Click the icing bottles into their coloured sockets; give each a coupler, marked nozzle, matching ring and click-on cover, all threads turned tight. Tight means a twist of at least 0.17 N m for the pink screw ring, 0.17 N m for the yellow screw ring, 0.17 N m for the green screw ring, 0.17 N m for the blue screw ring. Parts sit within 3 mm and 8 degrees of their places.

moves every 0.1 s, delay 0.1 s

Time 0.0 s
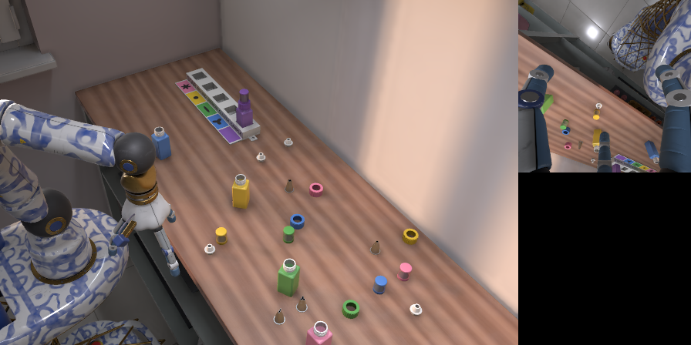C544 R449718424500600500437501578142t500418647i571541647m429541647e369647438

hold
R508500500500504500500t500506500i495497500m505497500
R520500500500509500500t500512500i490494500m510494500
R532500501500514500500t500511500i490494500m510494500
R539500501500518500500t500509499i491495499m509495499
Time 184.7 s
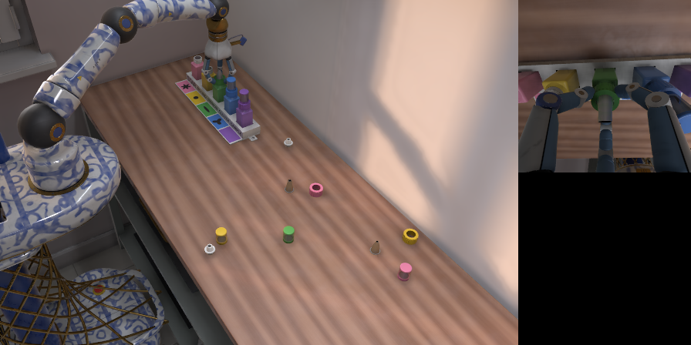C544 R473749629500600500498500400031t500476645i522511646m482513646e411676579

Rt500499500i501500500m499500500
Rt500499500i501501500m499501500
Rt500499500i501501500m499501500
R500500500t500498500i502502500m499501500
Ri502502500m498501500
R500493500500497500500t500498500i501501500
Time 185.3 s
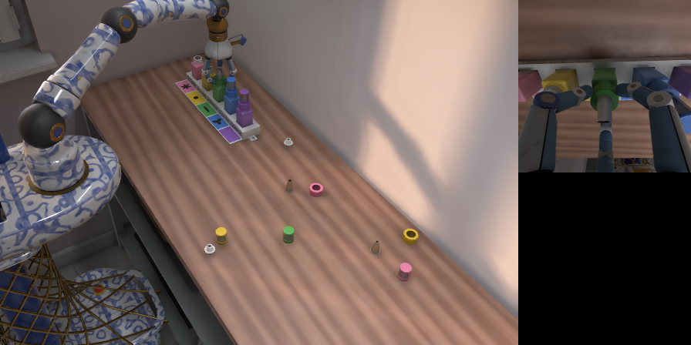C544 R474749629500600500500500400037t500473646i525512646m479515646e411675578

R500482499501494500500t500500499m498501500
R501468496501490500500t500499500i500501500m497501500
R502456492500486500500t500499501i500502501m498499500
R506452484500483500500t500500501i498501500m501497500
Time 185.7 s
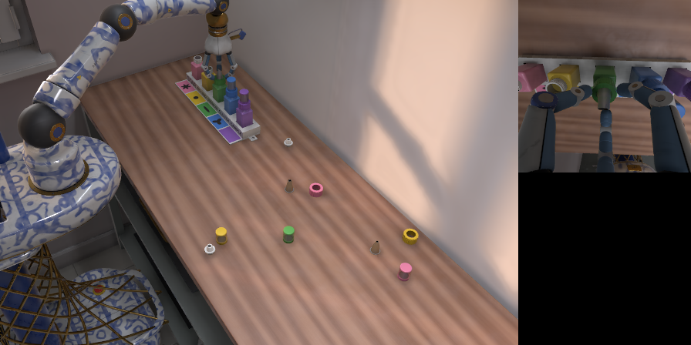C544 R474740628500600501511501401041t500472646i526513646m477516647e411671576

R510456474500483500500t500506498i491496497m508493496
R514466463500483500500t500502499i496498499m503497499
R516478455500482500500t500499501i501501501m497501501
R518491451500483500500
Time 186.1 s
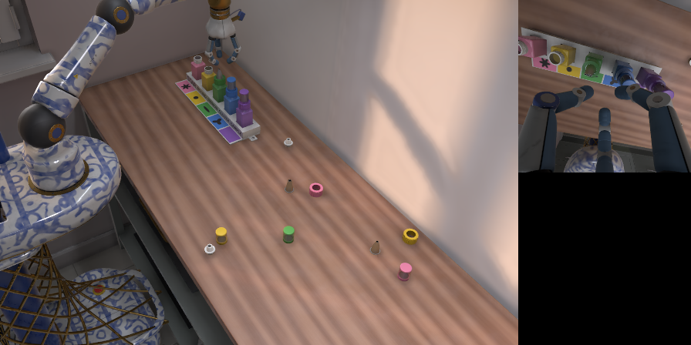C544 R477724618500600501532501405031t500475645i520512645m481511644e412663570

R519500449500483500500t500498501
R519507448499483500500
R518511450499483500500
R518513450500482500500
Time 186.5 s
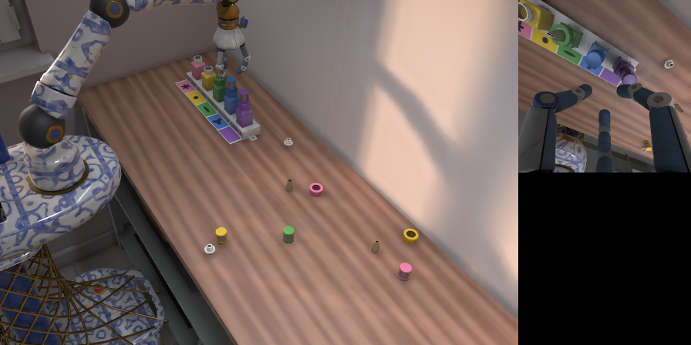C544 R484724597500600501554501416040t500472647i524514647m476514647e412654560

R518514450500483500500
R519514449500483500500
R519514450500483500500
R519514450500482499500
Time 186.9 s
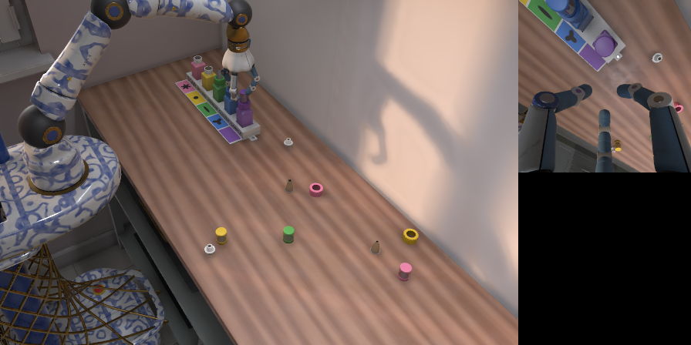C544 R492730573499600501576501435040t500472647i524514647m476514647e418650549

R518513450500483499500
R518514450500483499500e514503483
R519514450500483500500
R519514450500483500500
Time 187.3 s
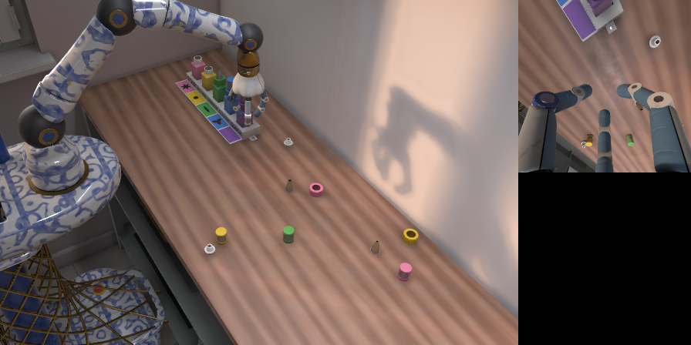C544 R498735554500600501588501453040t500472647i524514647m476514647e422650543

R518514450500483499500
R518514449500482499500
R518514450500482499500
R519514451500483500500
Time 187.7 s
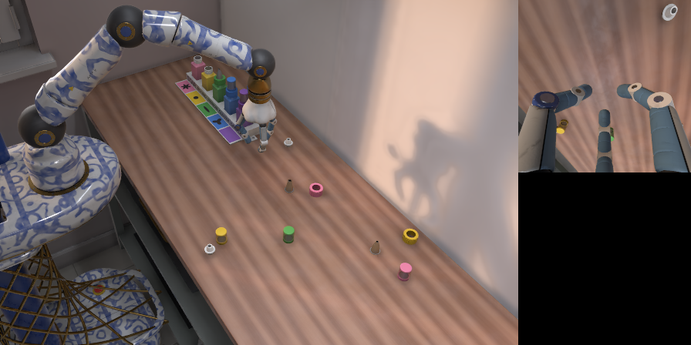C544 R506741533499600500597501477040t500472647i524514647m476514647e429654533

R518514451500483500500
R518514450500483499500
R518514450500483499500
R518515450500483499500
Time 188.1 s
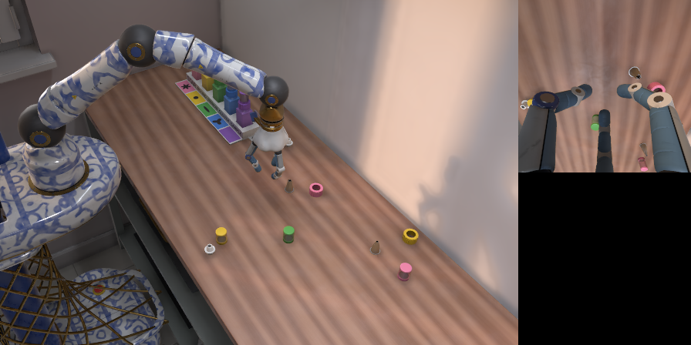C544 R513747512499600500600501502041t500472647i524514647m476514647e437660522

R519516450500483499500
R518517452500483499500
R517518453500483499500
R514517461500484499500
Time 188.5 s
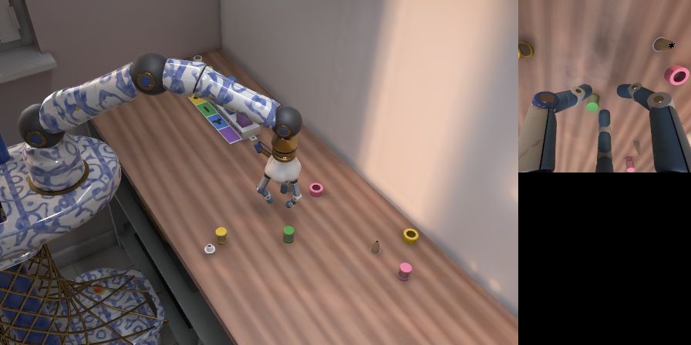C544 R520754491499600500596501527041t500472647i524514647m476514647e444671509

R510516472500486499500
R506511485499491499500
R502505494
hold
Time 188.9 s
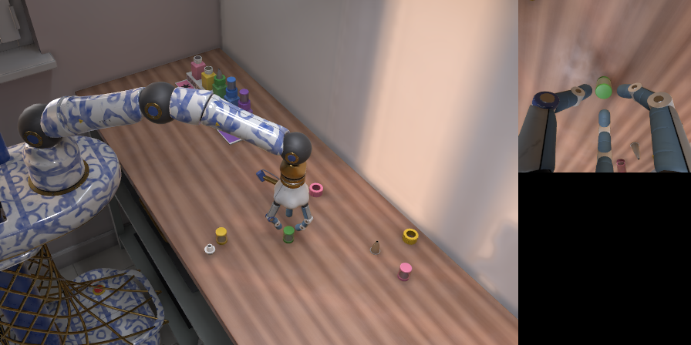C544 R524761478499600500589501545041t500472647i524514647m476514647e448683500

hold
hold
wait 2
R500500501
hold
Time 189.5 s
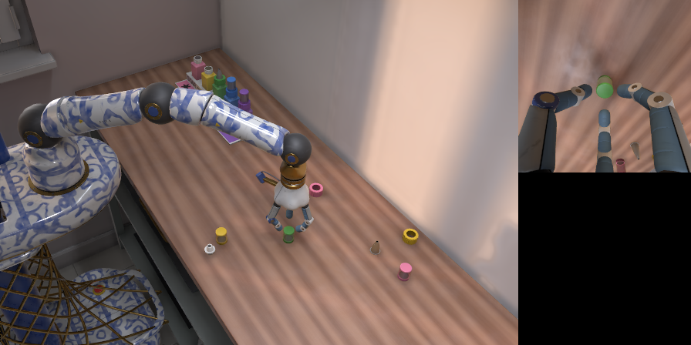C544 R524761478500600499589501545041t500472647i524514647m476514647e448683500

R500500501
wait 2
R500509499
R501517499
R501521499
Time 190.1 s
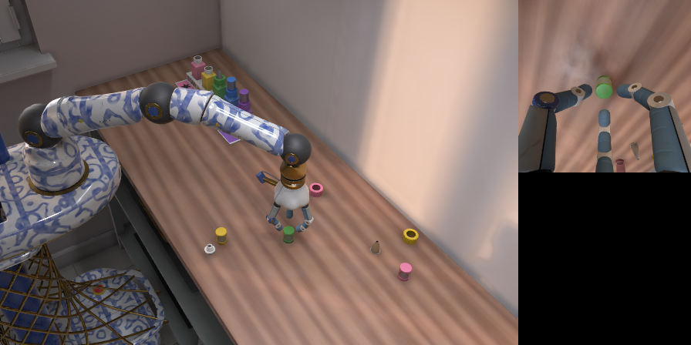C544 R524762478500600499589501545041t500472647i524514647m476514647e448683500

R500520500t500503500i497498500m503498500
R499514500t500505500i495497500m505497500
R499509500t500505500
R500504500t500505500i495497500m505497500
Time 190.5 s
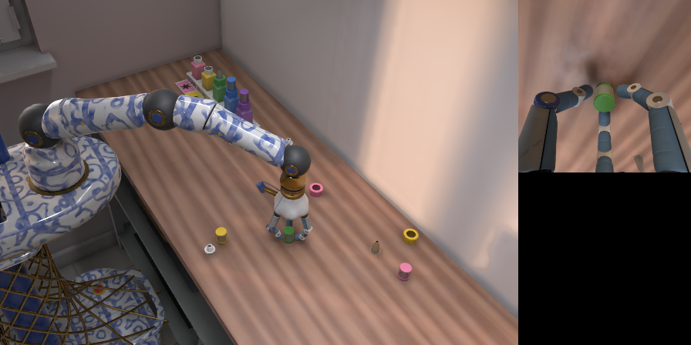C544 R524770478499600499589501545036t500474647i522513647m478513647e449687500

Rt500505500i495497500m505497500
Rt500505500i495497500m505497500
Rt500501500i498499499m502499499
Rt500507496i489494494m511494494
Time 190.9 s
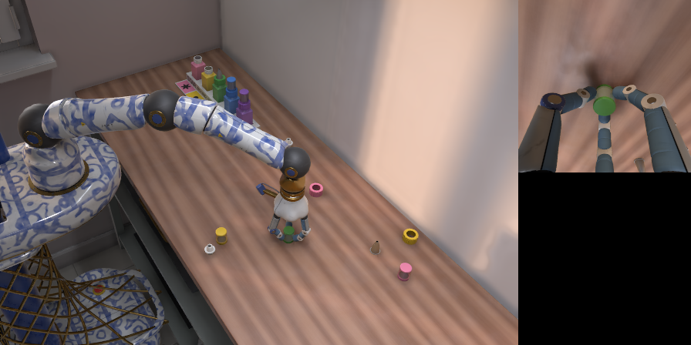C544 R524771478500600499589501545026t500479647i518511648m482510648e449687500

Rt500515492i481489488m520489488
Rt500519490i476486484m525486484
Rm524487485
hold
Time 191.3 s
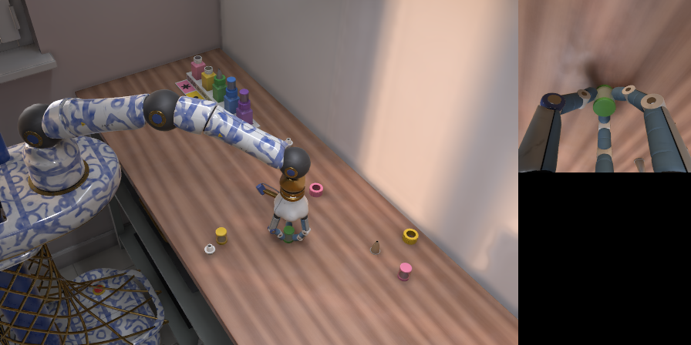C544 R524771478500600499589501545023t500480646i517509646m483509646e449687500

Ri477487486
R500498500501499500500
R499489503501498500500
R497479509500498500500
R492473523500496500500
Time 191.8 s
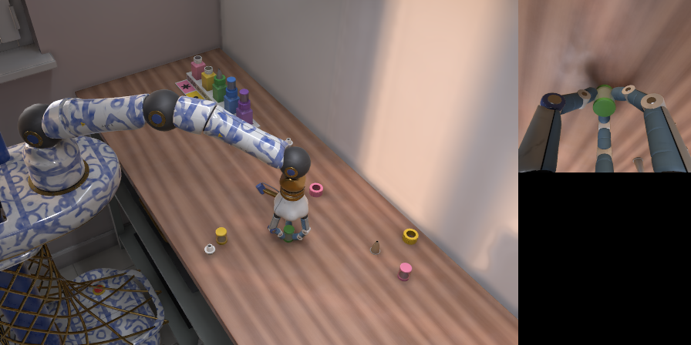C544 R524770478500600500589500546023t500480646i517509646m483509646e449686500

R486472537500495500500
R483474546500494500500
R482478549500494500500
R481481550500494501500
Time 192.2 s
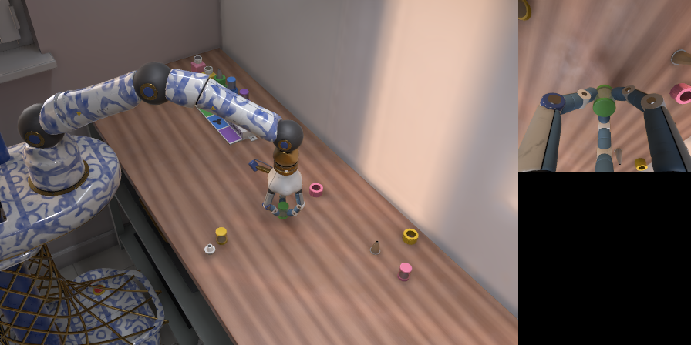C544 R520759492500600500585500552023t500480646i517509646m483509646e444672508

R481482551500495501500
R481483551500495501500e484478528
R482484550500495501500
R481485550500494501500
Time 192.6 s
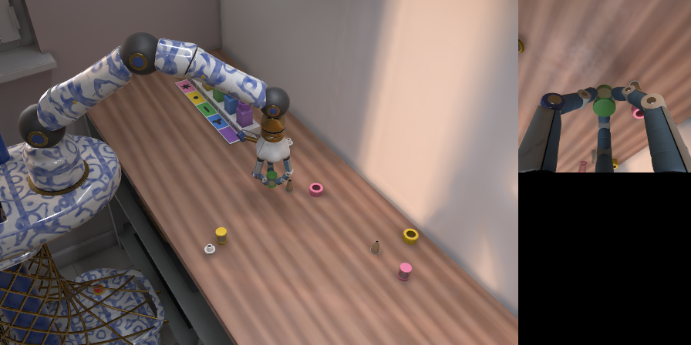C544 R513751513500600500581500559023t500480646i517509646m483509646e437660519

R481485549500494501500
R481484550500494500500
R482484551500495500500
R481485552500494501500
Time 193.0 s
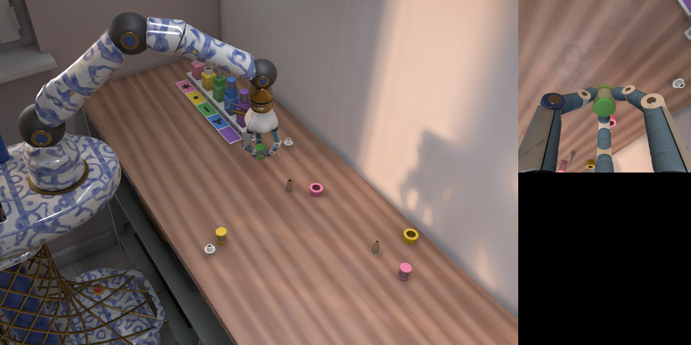C544 R505745534500600499576500565023t500480646i517509646m483509646e430653529

R481485550501494501500
R482485550501495500500
R482484550500495500500
R481485550500494501500i477488486
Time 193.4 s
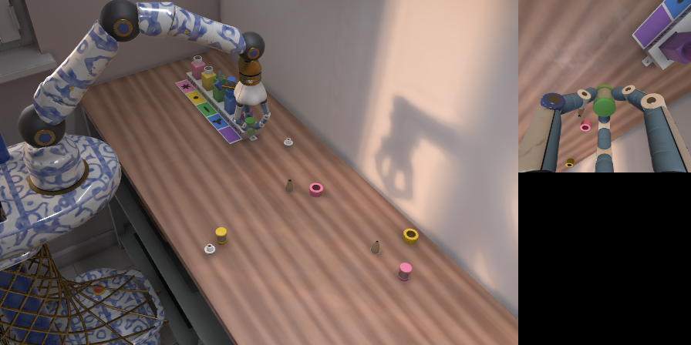C544 R497738559500600500570500572023t500480646i517509646m483509646e423649538

R481485551500494501500
R481485550500494500500
R482485550500494500500
R482485551501494500500
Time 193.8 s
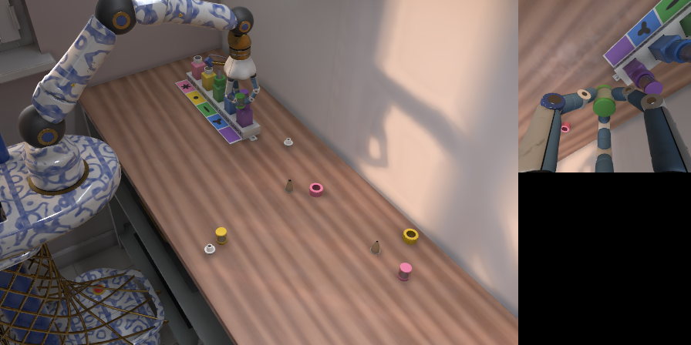C544 R491732577500600499564501577023t500480646i517510646m483509646e420649544

R482485551501495500500
R481485551500495500500
R481488551500494500500
R481491551501494500500
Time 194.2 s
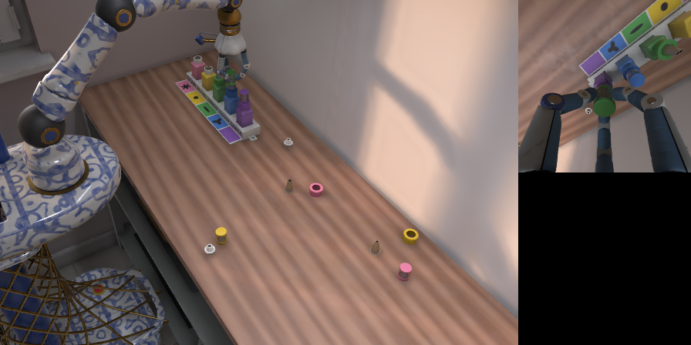C544 R484726599500600499558501581023t500480646i517510646m483509646e418653553

R481495552501494501500
R482504549500494501500
R484513545500495500500
R489520530501495500500
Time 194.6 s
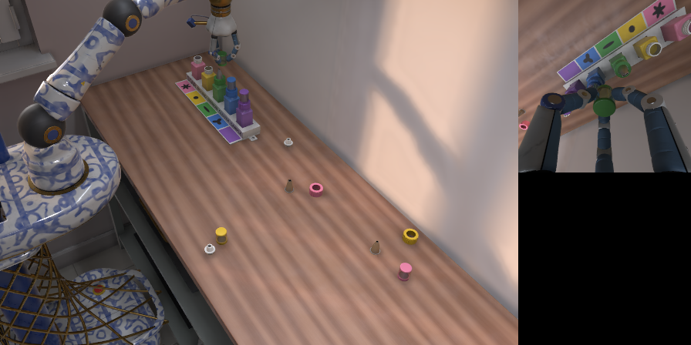C544 R476725623500600499550501587023t500481646i517510646m483509646e419667568

R494522515501496500500
R499514504
R500505501
hold
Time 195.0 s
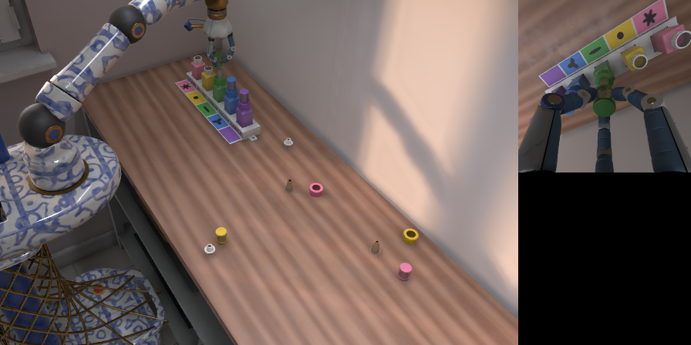C544 R473731629500600499546501589023t500481646i517510646m483509646e419671570

Rm525488485
R500500500
hold
hold
hold
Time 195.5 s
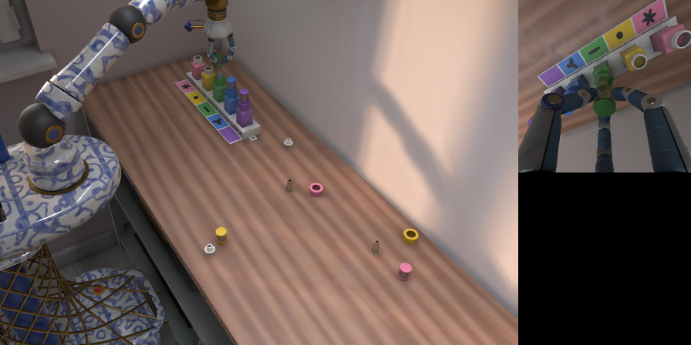C544 R473732630500600500546500589023t500481646i517510646m483509646e419671570

hold
R500510499
R501519498
R501522498
R500520499
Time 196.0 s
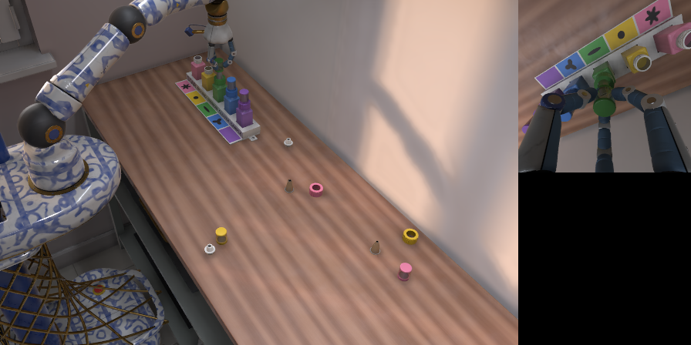C544 R474737629500600500546500589023t500481646i517510646m483509646e419671570

R500520500
R500519500
R500516500
R500515500
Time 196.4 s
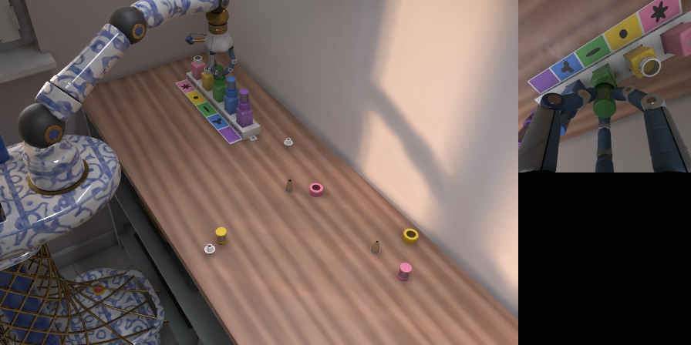C544 R474743629500600500546500589023t500481645i517510646m483510646e419671570

R500515500i477487486m523487486
hold
hold
R500516501t500520490i473484483m527484483
R500518501t500528483i464479471m536479471
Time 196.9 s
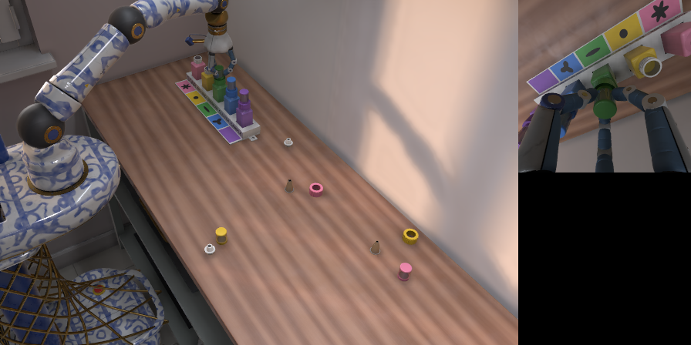C544 R474743629501600501546499589022t500481645i517510645m483510645e419671570

Rt500530481i463479469m537479469
hold
hold
R500506501
R500497501
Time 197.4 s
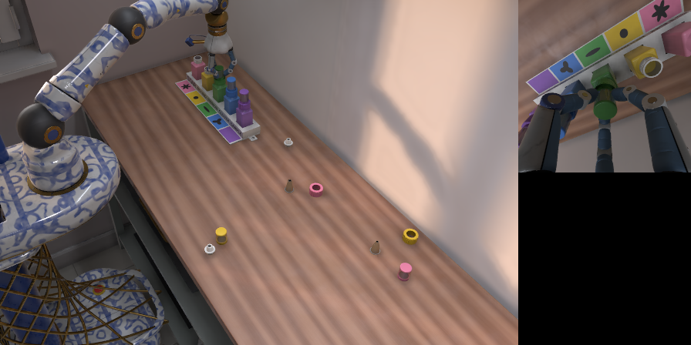C544 R474744629501600501546499589022t500482644i517509644m483509644e419671570

R500497501
hold
R500498500
hold
Rt500523487i470483479m530483479
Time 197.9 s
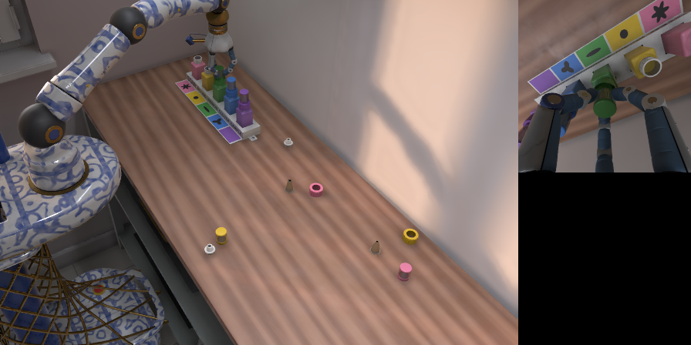C544 R474743629500600500546500589022t500482645i517509645m483509645e419671570

R500499500t500508497i489494495m511494495
R500500500t500499500i500500501m500500501
R500501500t500499500i501500500m499500500
Rt500499499i501501499m499501499
hold
Rt500500499
R500498500
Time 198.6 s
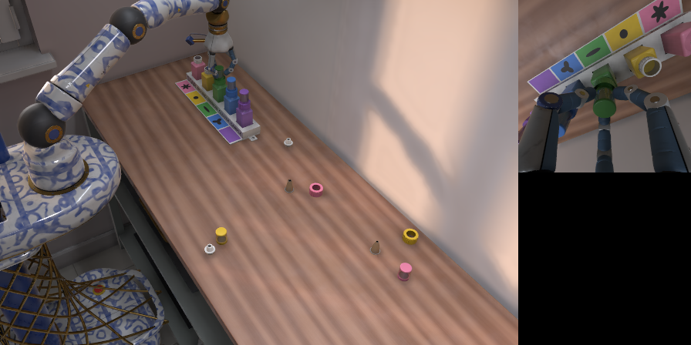C544 R474743629500600500546500589028t500478645i519511645m481511645e419671570

R500488500500500499500
R501476498
R508465492501499498500
R518461484501499498500t500496502i503502502m499501502
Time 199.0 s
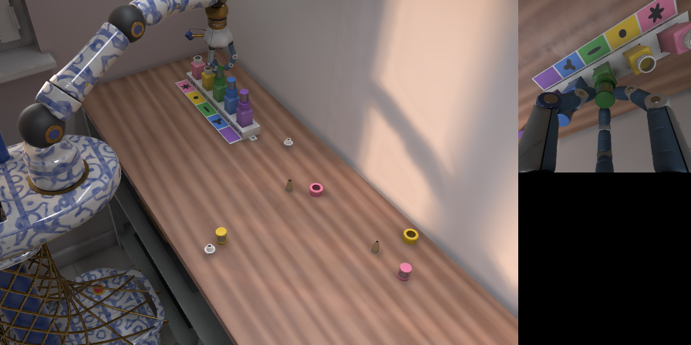C544 R474737629501600500546500589028t500478645i519511645m481511645e419670569

R529471473501499498500t500505498i491495496m509495496
R536485466501499498500t500517492i478487487m522487487
R540497462501499497500t500499500i499500500m501500500
R540505462501499497500t500504499i494497498m506497498
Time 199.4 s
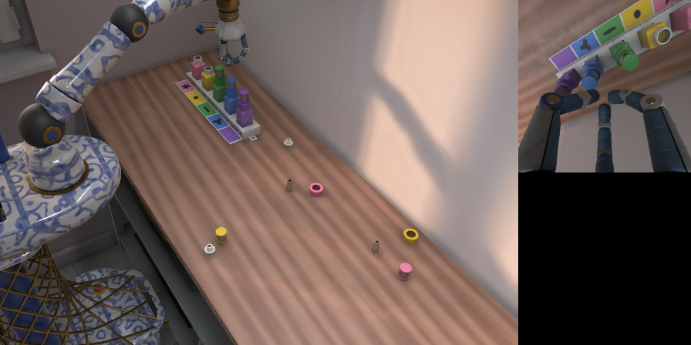C544 R487726617504600502544497590003t500487641i507504639m493504639e422666563

R540511462501499497500t500489506i513508508m487508508
R540514462
R540516463501499497500t500494503i509505504
R539518464501499497500
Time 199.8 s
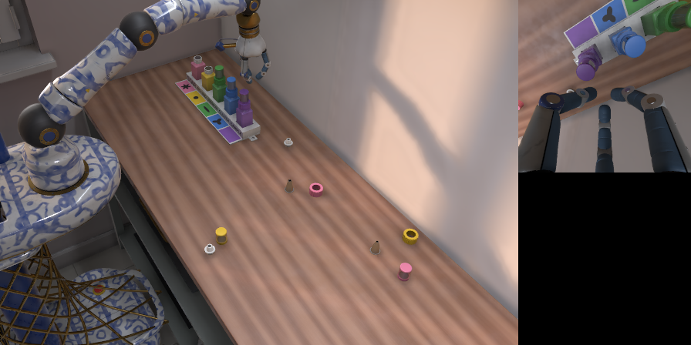C544 R503731600507600503543494590025t500478646i517510646m483510646e429667555

R538520464501499497500m498501500
R537524466501500497500
R535530468501500497500
R532535470501499497500
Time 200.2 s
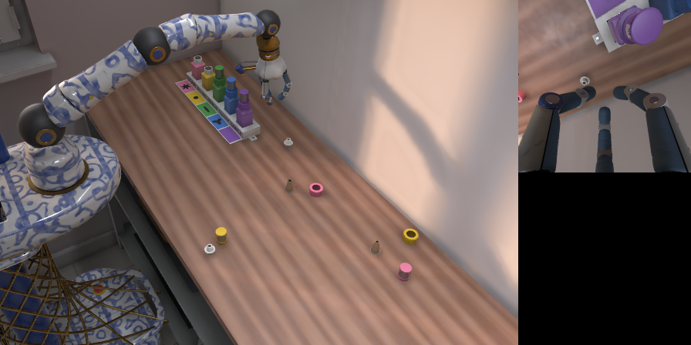C544 R519740585511599504542491590029t500477646i519511646m480511647e437674548

R526541476501499497500
R519544482501500497500
R511539490500500497500
R505530496500500497500
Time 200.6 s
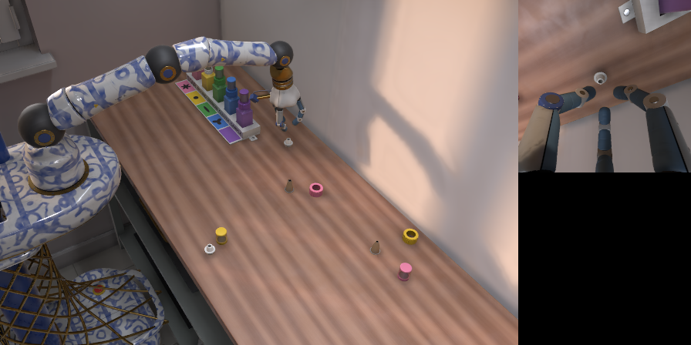C544 R528758575514599506541489591030t500477646i520511646m480511647e444684543

R501516499
R500505499
hold
hold
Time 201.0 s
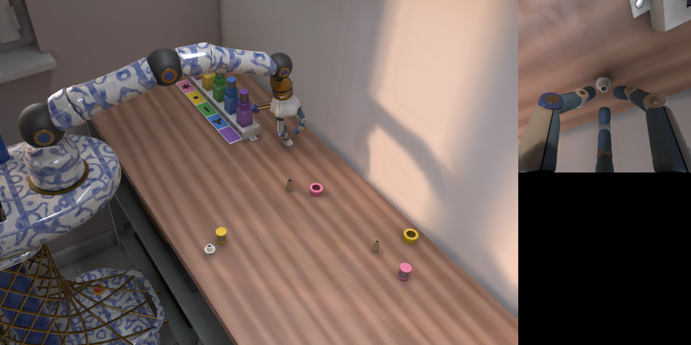C544 R529763575516599506540488591030t500477646i520511646m480511647e444686543

R500509500
R500517500t500502500i498499500m502499500
R500518500t500505500i496498500m504497500
R500513500
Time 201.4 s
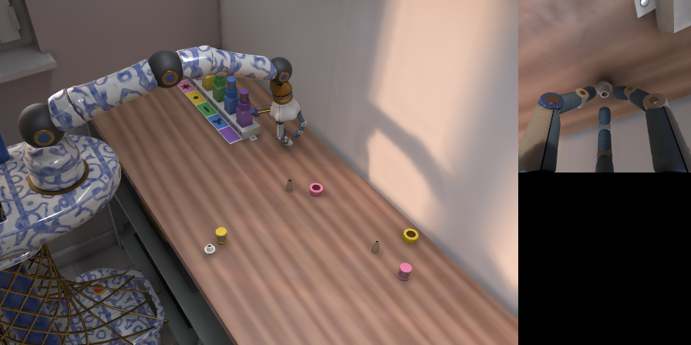C544 R529769575516599506540488591026t500479646i518511646m482511647e445688543

R500507500t500505500i496498500m504497500
Rt500505500i496498500m505498500
Rt500505500i496498500m505498500
Rt500505500i496497500m505498500
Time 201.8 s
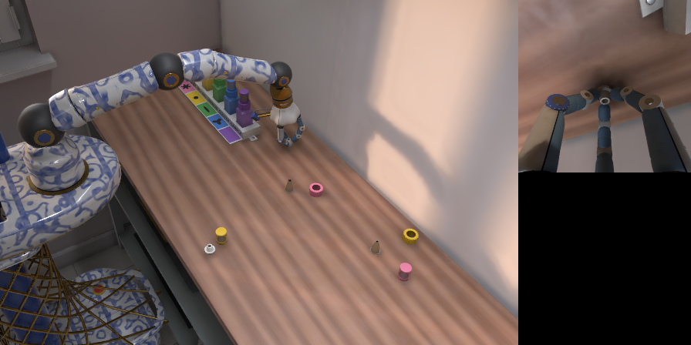C544 R529771575516599506540488591016t500485646i514508647m486508647e445689543

Rt500505500i496497500m505497500
Rt500501499i499499499m502499499
Rt500505497i493496496m508495495
Rt500510494i487492491m514492491
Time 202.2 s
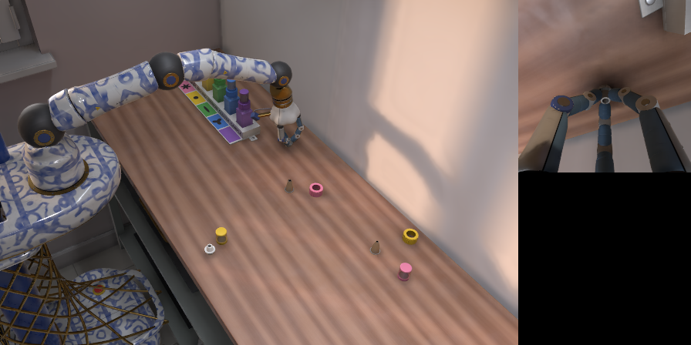C544 R529771575516599506540488591012t500487647i513507647m488507647e445689543

Rt500513493i483491489m516490489
Ri484492490m515491490
R500498500i484492491
R500489500m514491491
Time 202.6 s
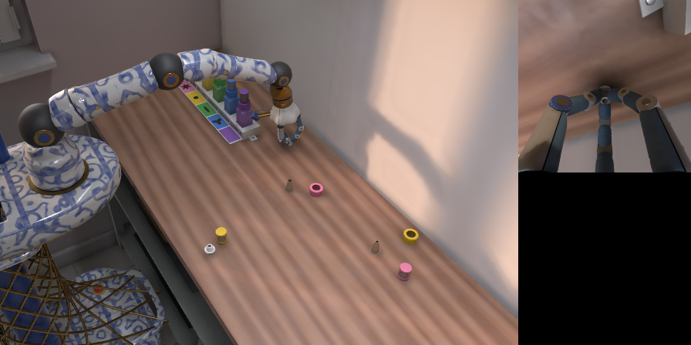C544 R529770575516599506540488591009t500488646i512506646m490506646e445689543

R499477501
R495464505
R490455509500499500500
R484454515
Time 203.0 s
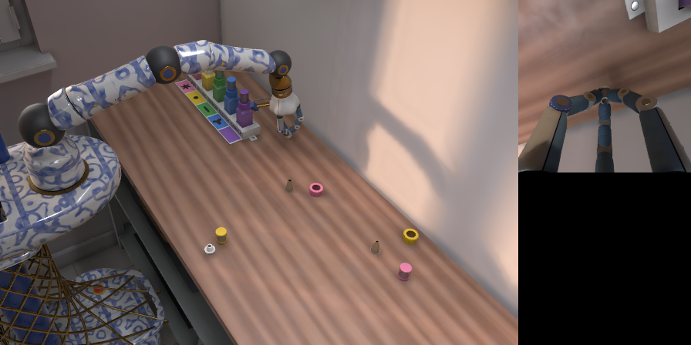C544 R528760576516598506540488591009t500488646i512506646m490506646e444684543

R479457521
R474462526e479473513
R470467529
R467472532
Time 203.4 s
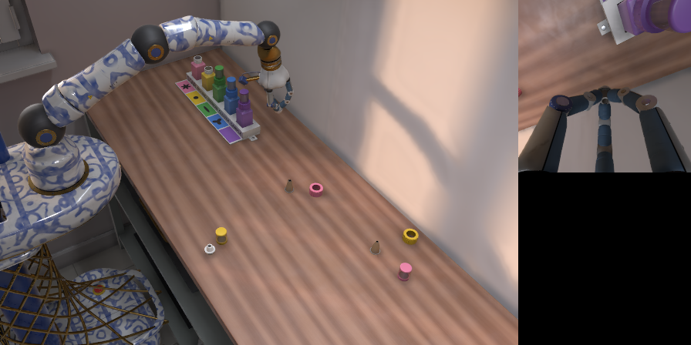C544 R517741587517598506539488591009t500488646i512506646m490506646e434669548

R466476533
R464480534
R463482535
R463483535
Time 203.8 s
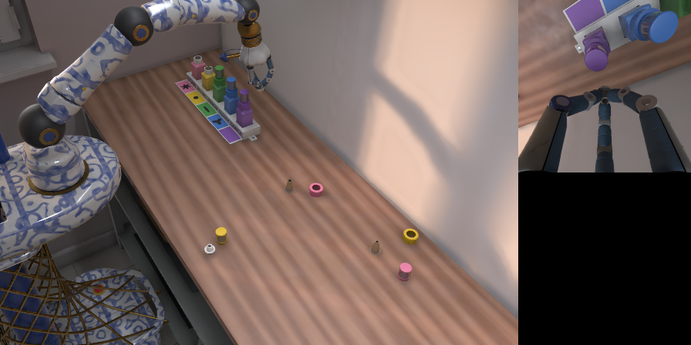C544 R505733600517598506540488591009t500488646i512506646m490506646e427662553

R464484535
R464485535
R463485536
R463487536
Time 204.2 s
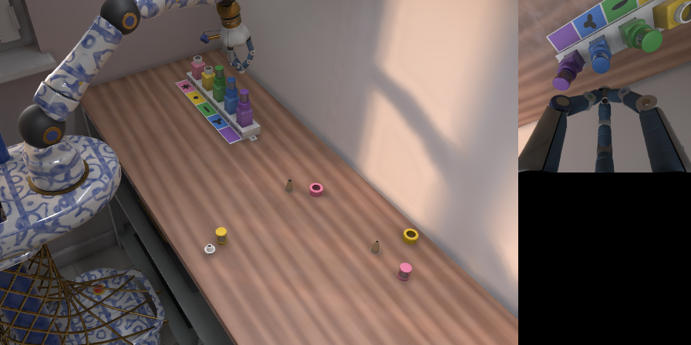C544 R490726615517598506540488591009t500488646i512506646m490506646e419658558

R463489536
R464492535
R466498533
R474506525
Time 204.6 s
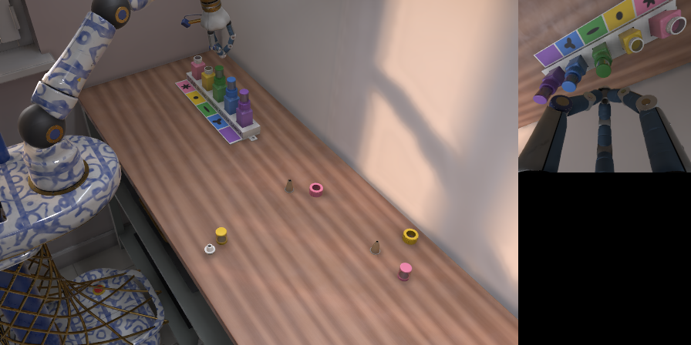C544 R475722631517598506540487591009t500488646i512506646m490506646e412658565

R484512515500500501500
R493509506
hold
R500500500
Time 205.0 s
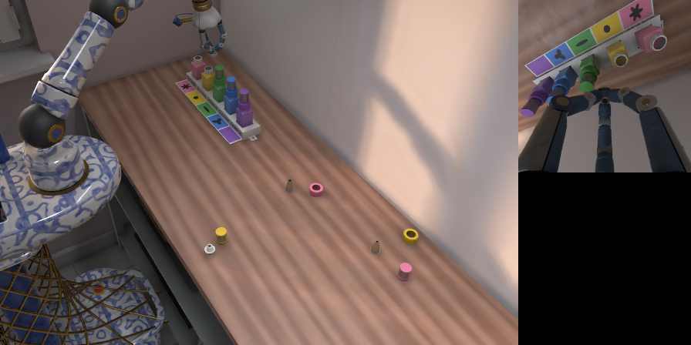C544 R469726637516599506540488591009t500488646i512506646m490506646e409660569

hold
B500501500
R500500500 B500507500
Ri484493491 B500517500
B499526500
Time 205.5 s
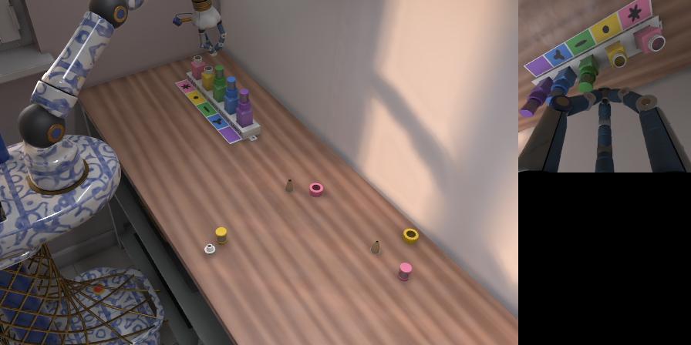C544 R468725638516599507540488591009t500488646i512506646m490506646e408660570

B499527500
B499519500
hold
R502499498500500500500
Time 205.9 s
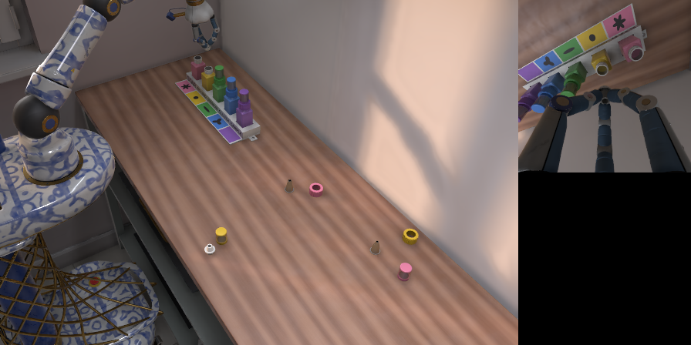C544 R463726647516599506540488591009t500488646i512506646m490506646e403660578

hold
hold
hold
hold
